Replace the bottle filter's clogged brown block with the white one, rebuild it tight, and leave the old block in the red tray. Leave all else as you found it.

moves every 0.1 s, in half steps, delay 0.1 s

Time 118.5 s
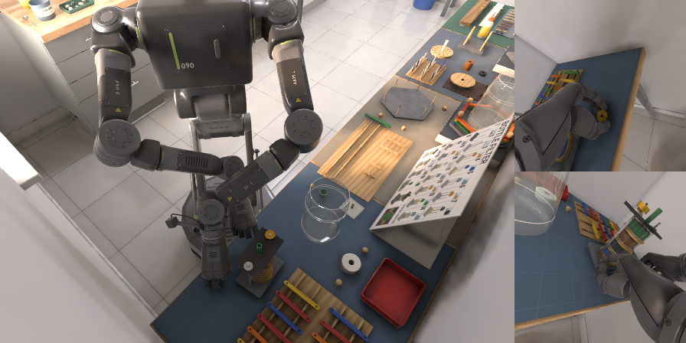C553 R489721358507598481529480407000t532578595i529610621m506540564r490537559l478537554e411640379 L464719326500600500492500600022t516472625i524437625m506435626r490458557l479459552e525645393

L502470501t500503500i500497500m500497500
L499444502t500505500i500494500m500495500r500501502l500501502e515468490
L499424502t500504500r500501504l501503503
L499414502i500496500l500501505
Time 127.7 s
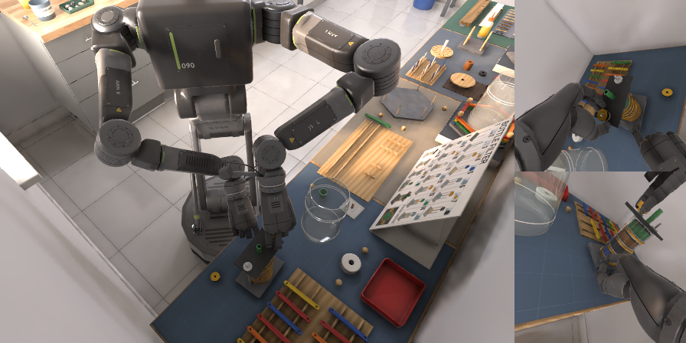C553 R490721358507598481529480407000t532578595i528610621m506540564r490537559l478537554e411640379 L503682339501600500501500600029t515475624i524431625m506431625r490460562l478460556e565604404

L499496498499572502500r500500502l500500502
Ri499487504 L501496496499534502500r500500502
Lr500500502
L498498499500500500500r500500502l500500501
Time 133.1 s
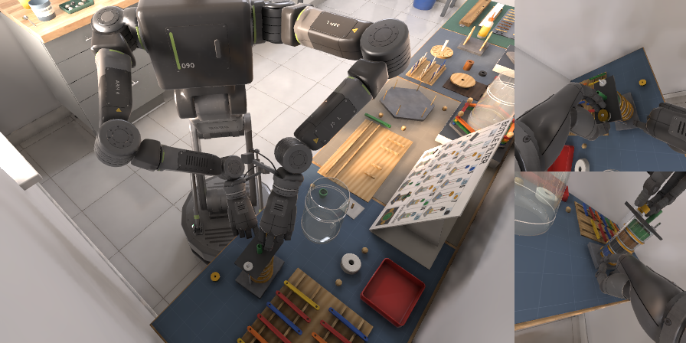C553 R490721358507598481530480407000t532578595i529610621m506540564r490537559l478537554e411640379 L503681339500600500532500595029t515476625i524431625m506431625r490460566l479461559e566597406

hold
Ri500491502 Lt500493500i500503501m500505500
hold
L498498501500498500500i500504500m500505500e509516505
Ri499490503 L498498501500490500500t501496499i500501500m500500499e508526502
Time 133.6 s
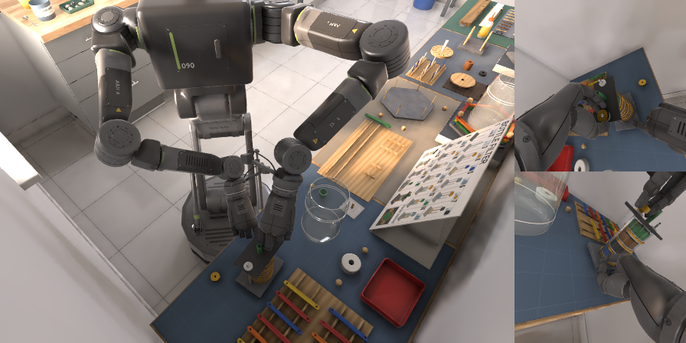C553 R490721358507598481529480407000t532578595i529610621m506540564r490537559l478537554e411640379 L503681339500600500532500595023t514472625i524434626m506435625r490460566l479461560e566598406

Ri499489503 L498498499500456500500i500503500m500502500e502544494
L498498499498416499500
Ri499489504 L496498499498392499500t501495499i500501500m500501500
Ri499490504 L494496498498386499500t502489497i499504498m500502498r500500499l500500499e430514446
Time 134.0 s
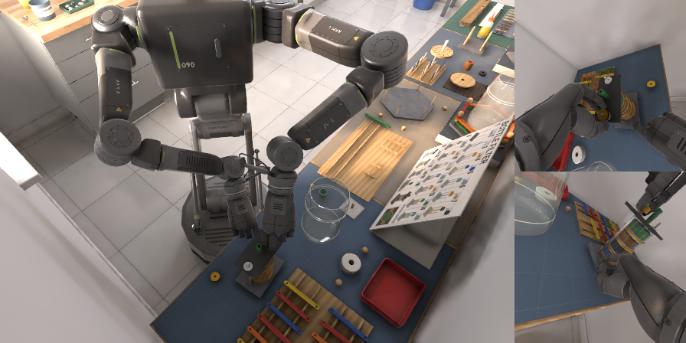C553 R490721358507598481529480407000t532578595i529609621m506540564r490537559l478537554e411640380 L504682339500600500486500599021t514472625i524436626m506437625r490460566l479461560e563605403

L496496499498384499500t502483496i499506498m500504498r500500497l500500497
L498496499499386498500t503485496i499505498
L498496499501386498500t504482495i499507498m499506498r500500497l501500497e412514451
L499496498501384498500r500500497l501499497
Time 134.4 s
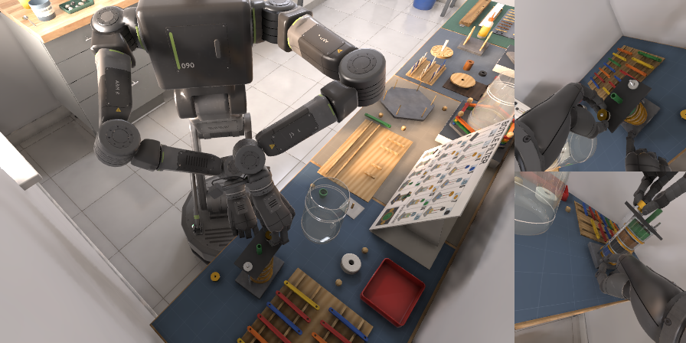C553 R489721358507598481529480407000t532578595i529611621m506540564r490537559l478537554e411640379 L503682339499600500426500567019t513470624i524436625m507436625r491460563l479461557e548609392

L498494499499386498500t504485495e416518465
Ri499488504 L500496500498386499500t505486496i499506498m500505498r499500497l500500498e424516473
L500496500500384500500t504487496r499500497l500500498e425512478
L500494500500390500500l500500498
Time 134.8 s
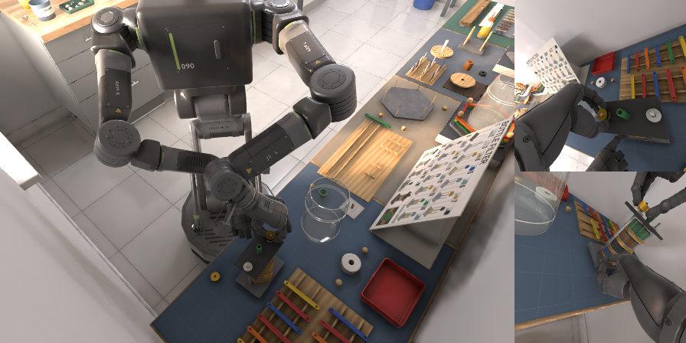C553 R489721358507598481529480407000t532578595i529611621m506540564r490537559l478537554e411640379 L503682339500600499400500496018t514470624i524436625m506437625r490460560l479460554e532612386

L499496502501428498500t504485496i499507498r500499498l500499498
Lt504484495i499508498m500506497
Ri498488503 Lt503485496i499507498m500505498r500499499l500499499
Lt503488497i499506499m500504499r500499499l500499499
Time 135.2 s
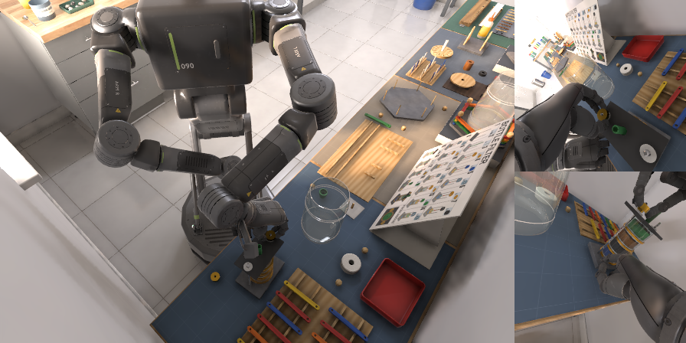C553 R490721358507598481529480407000t532578595i529610621m506540564r490537559l478537554e411640379 L503682339500600500410500456018t515469624i524436625m506437625r490459557l479460552e527614385

Ri498488503 Lt503487496i499507498m500505498
Lt501493498i499503499m500502499
L500496500t500499500i500500499m500500499r500501501l500501501
L500496500500524500500t500501500i500499500m500499500
L500496500500566500500t500501500i500498500m500499500e531474506
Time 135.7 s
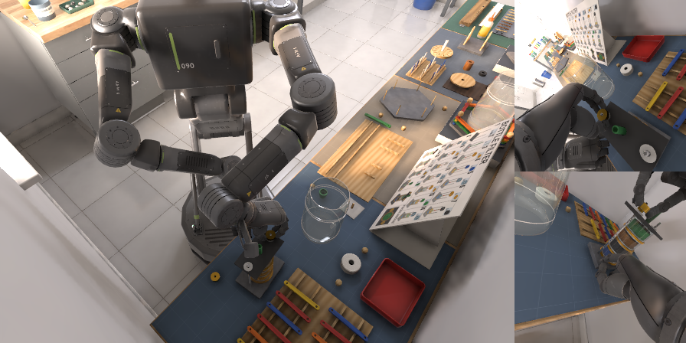C553 R490721358507598481530480407000t532578595i529610621m506540564r490537559l478537554e411640379 L503681339500600500406500466021t514471625i524435625m506435625r490460558l478460552e528614385

Ri498488504 L500496500500600500500t501502500i500498500m500498500
L499498502500612500500t500502500i500497500m500498500e563456519
L499500504500614500500t500503499m500497499
L499498504500614500500m500498500
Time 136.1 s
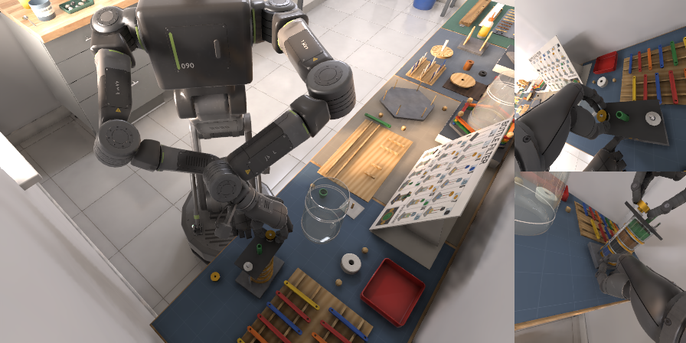C553 R490721358507598481530480407000t532578595i529610621m506540564r490537559l478537554e411640380 L503681338500600499405500531026t515474624i524432625m506433625r490460558l478460552e540606389

L499500502500614500500t500501500m500499500e581470539
L499498502500612500500t500501500r500500502l501500502
L499498504502612501500r500501503l501502503
L498498501502612501500i500499500m500499500r500499504l501501505e575488552
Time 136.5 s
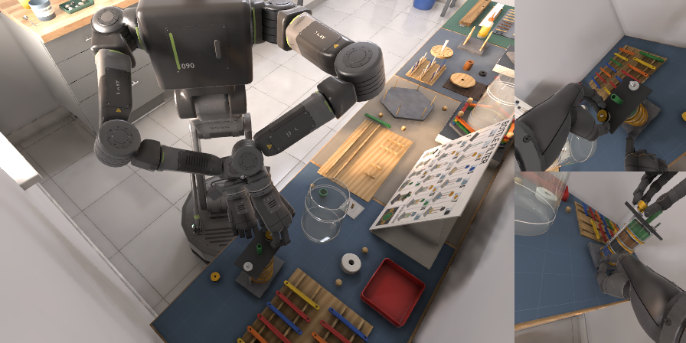C553 R490721358507598481530480407000t532578595i529610621m506540564r490537559l478537554e411640379 L503681339500600500455500589028t514475624i524432625m506432625r490460559l479460554e555602397

L498498499500610500500r500500504
L498498501500604500500e549482542
L499498502499588502500r500500502l500500502
L501496498499554502500r500500502l500500502
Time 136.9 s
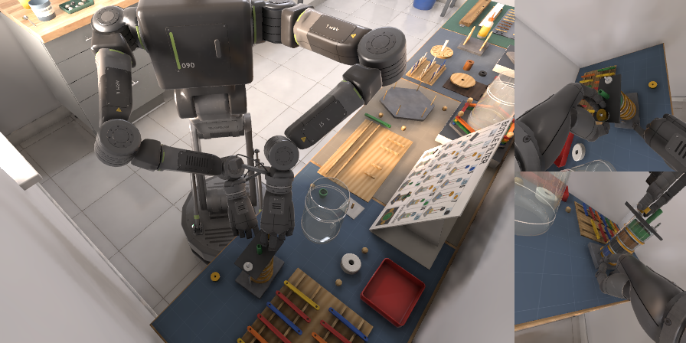C553 R490721358507598481530480407000t532578595i528610621m506540564r490537559l478537554e411640379 L503682339501600500525500597029t514475624i524431625m506431625r490460563l479461558e566598406

Lr500500502
Ri499489503 L498498499r500500502
hold
Li500501500
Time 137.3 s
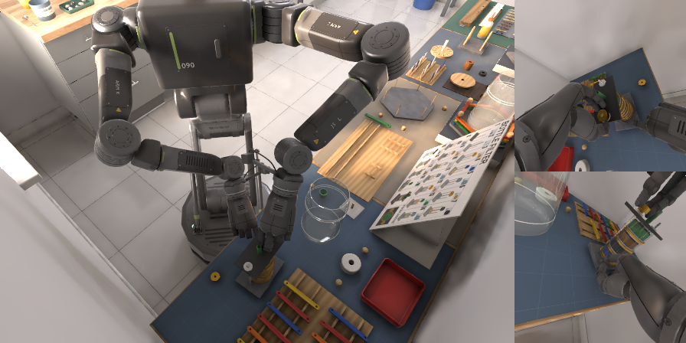C553 R490721358507598481530480407000t532578595i529610621m506540564r490537559l478537554e411640379 L503681339500600500533500594029t514475624i524431625m506431625r490460566l479461559e566598406

Lt501496500i500504500m500504500
hold
L498498501500498500500i500505500
L498498501500496500500t500501500i500501500
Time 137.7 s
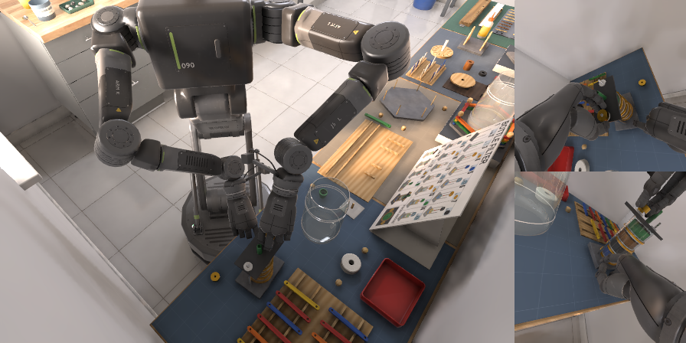C553 R490721358507598481530480407000t532578595i529610621m506540564r490537559l478537554e411640379 L503681339500600500533500594023t515473624i524435625m506434625r490460566l479461559e567598406

L498498501500466500500t500497500i499501500e501526496
L498498501500426500500t501491498i499503499m500503499r500500497l500500498
L498498499498396499500t501487497i499505498m500505498l501500497
L496496499498386499500t501488496i499506498m500505498e436518447
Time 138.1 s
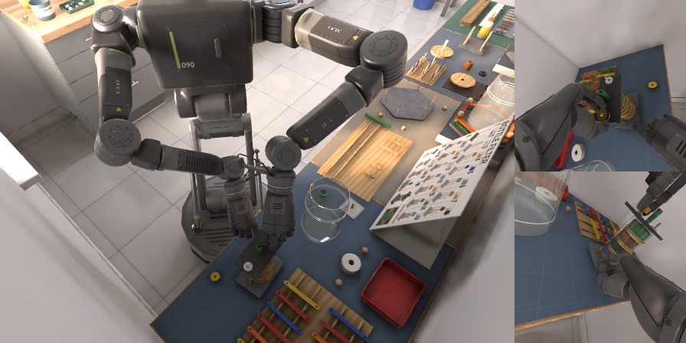C553 R490721358507598481529480407000t532578595i528610621m506540564r490537559l478537554e411640380 L503682339499600500481500598019t514470624i524436625m506436624r491460563l479461557e564604403

L499496498499384498500t502487496i499507498m500505498r500500497l501499497
L499496498501386498500t503486496m500505498e418512444
Ri499489504 L498496499501386498500r500500497l500500498e416510452
L500496500499386498500t503485496m500505499r500500497l500500498e416512458
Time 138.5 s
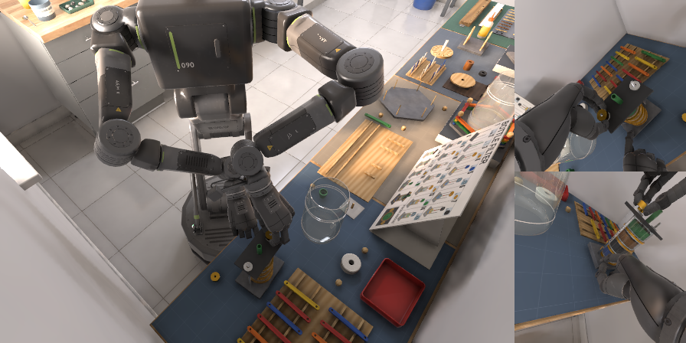C553 R490721358507598481530480407000t532578595i529610621m506540564r490537559l478537554e411640380 L503682339499600500423499564018t514470624i524437625m506437624r491460561l479460555e548606393

Ri499489504 L500496500499384498500l500500498
L500496500500386500500i499507498m500506498r499499497l500499498e425530471
L500496500500386500500e429520479
Ri499489503 L500496500500388500500
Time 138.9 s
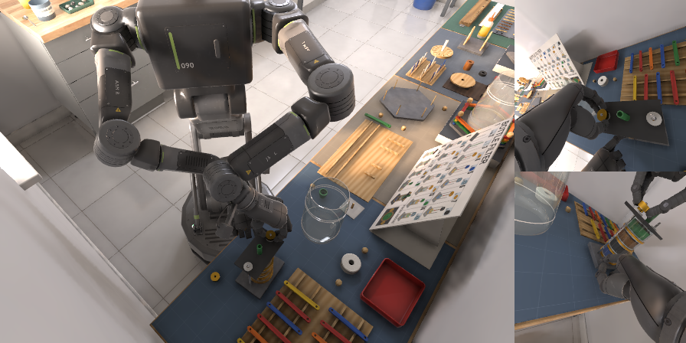C553 R490721358507598481530480407000t532578595i529610621m506540564r490537559l478537554e411640380 L503682339500600499400500490018t514470624i524437625m506437624r490459558l479459552e533611387

L498496501500418500500t503485496r500499499l500499499
L499496502500460500500
Ri498489503 L499496502r500499499l500499499
Lt503490498i499505499m499504499r500499499
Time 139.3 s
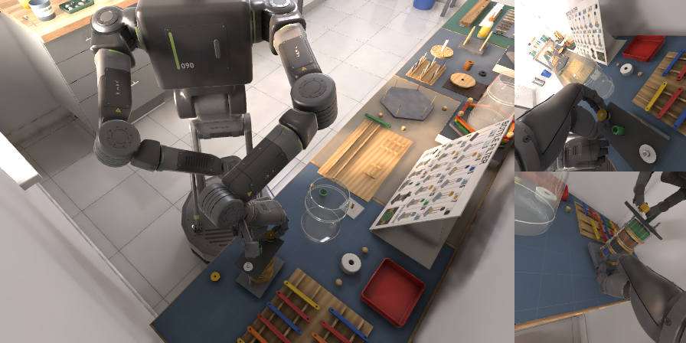C553 R490721358507598481529480407000t532578595i529610621m506540564r490537559l478537554e411640380 L503682339500600499411500455018t514470624i524437625m506436624r490458557l478458551e528614385

hold
Lr500498499
hold
L500496500
hold
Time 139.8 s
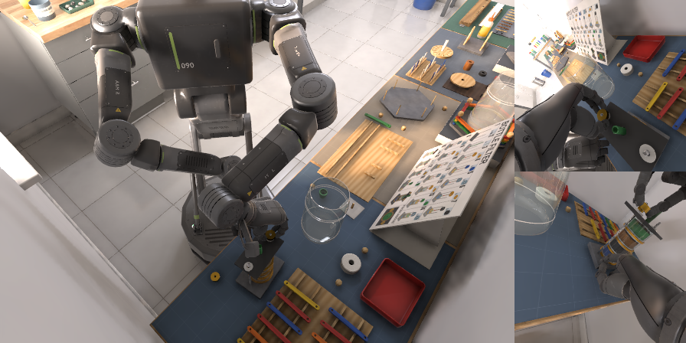C553 R490721358507598481530480407000t532578595i529610621m506540564r490537559l478537554e411640380 L503681339500600499411500455018t515470624i524436625m505436625r490457556l478458551e528614385

Ri499489504 Lt503490497i499506498
Lt503488496i499507498m500506498
Lt503486495m500506497
Ri498488504 Lt503485495i499508497m500507497
Lt502490497i499505498m500504498
Lt500498500i500501500m500501500
Ri498489503 L499496502500514500500t500501500i500499500m500499500
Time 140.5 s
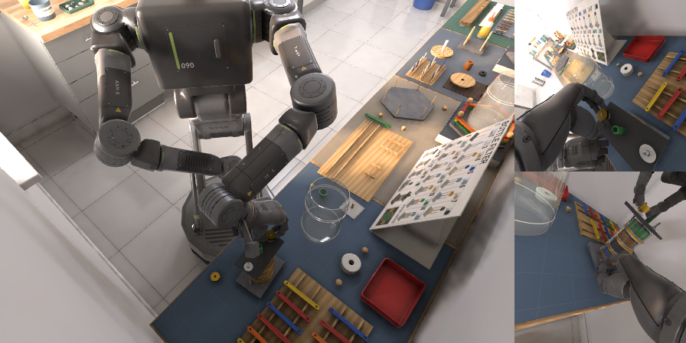C553 R490721358507598481530480407000t532578595i529610622m506540564r490537559l478537554e411640380 L503681339500600499411500455019t515470624i524436625m505436625r490457556l478458551e528614385

L500496500500554500500t500502500i500498500m500498500
L502496501500590500500t500502500i500498500m500498500e547466511
Ri499488503 L501498502500612500500t500502500i500497500m500497500
L499498504500612500500t500503500i500497500e566460522
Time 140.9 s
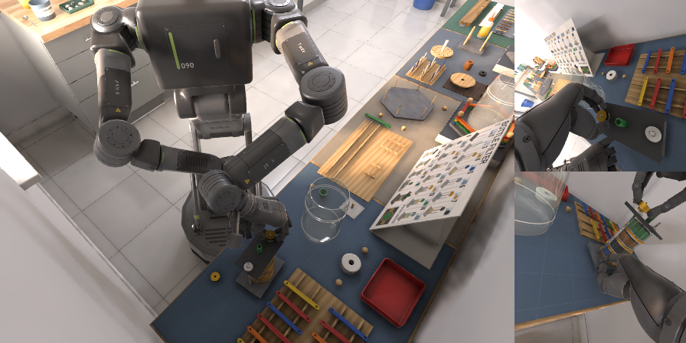C553 R490721358507598481530480407000t532578595i529610621m506540564r490537559l478537554e411640380 L504681338500600499400500506025t515473624i524434625m505434625r490457556l478458551e536609387

L499500504501612498500
L499498502501614498500t500501500e575464535
Ri499489504 L499498504502614501500
L497498503502614501500m500499500r500502502l500502502
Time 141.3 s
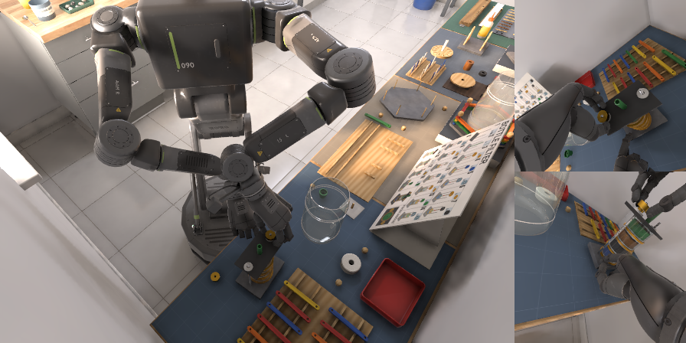C553 R490721358507598481529480407000t532578595i529610621m506540564r490537559l478537554e411640380 L504681338500600500434500575028t515475624i524432625m505432625r490457556l478458551e550602394

L498498501500614500500r500502504l501502503e579486553
L499500502500614500500m501499500l500501502
L499498502500612500500r500501506l501501505e557482549
L500498500499600502500i500499500e532468534
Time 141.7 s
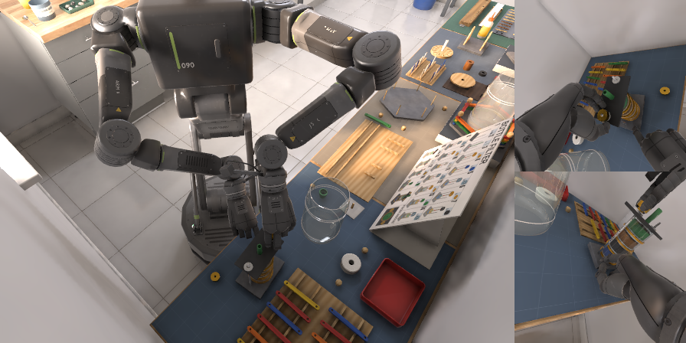C553 R490721358507598481529480407000t532578595i529610621m506540564r490537559l478537554e411640380 L503682339501600500507500600029t515475624i524432625m506431625r490459560l478460554e564600404

L499496498499562502500l500500503
Lr500500502l500500502
Lr500500502l500500502
hold
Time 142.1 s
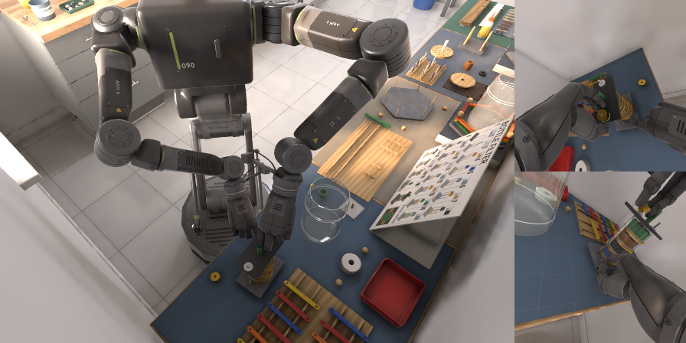C553 R490721358507598481529480407000t532578595i529610622m506540564r490537559l478537554e411640379 L503681339500600500534500594029t515475624i524431625m506431625r490459564l478461558e566596406

Lr500500502
Ri499488503 Lt500495500i500504500m500504500
Le507510504
L498498501500498500500i500504500m500504500
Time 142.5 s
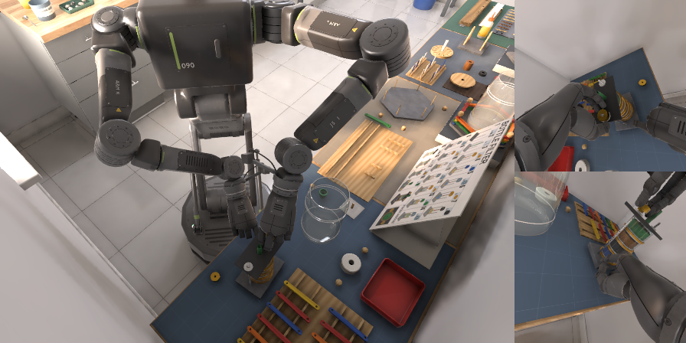C553 R490721358507598481529480407000t532578595i529609621m506540564r490537559l478537554e411640379 L504681339500600500533500594023t515472624i524434625m506434625r490459566l478461559e566597406

Ri499489503 Lt501500500m500501500e509518505
L498496501500472500500t500496499m500501500r500500499e506536500
L498498501500430500500t501489497i499503499m500504498r500500497l501500498
L498498499500398500500t501483495i499506498m500507497
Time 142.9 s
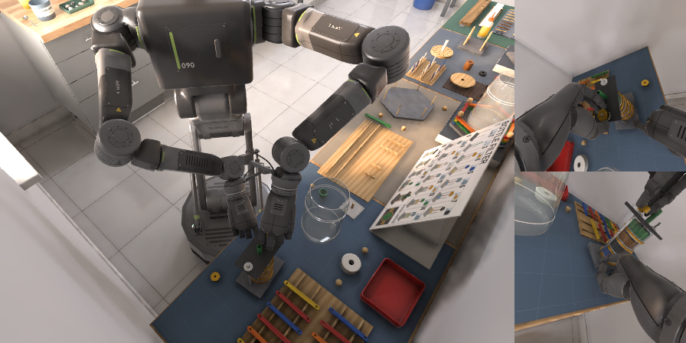C553 R490721358507598481529480407000t532578595i529609621m506540564r490537559l478537554e411640380 L504681339500600501513499599020t515471624i524435625m506436625r490459565l479461559e567603406

L496496499498386499500i499507498r500500497l501500497
L497496497499384498500t503485496i499507498m499506498r500500497e425516442
L499496498499386498500l500500498
L499496498499386498500r500500497l500500498e414508450
